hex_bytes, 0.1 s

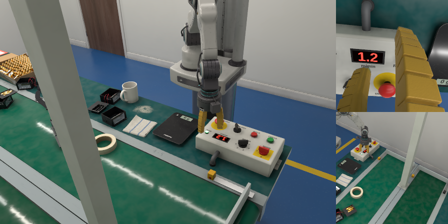R 123 652 861, 0 100 0, -97 0 24, 66. Camera 1557, -3 56 83, 100 6 0

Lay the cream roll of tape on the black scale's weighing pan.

80F92480A8018007E85A7
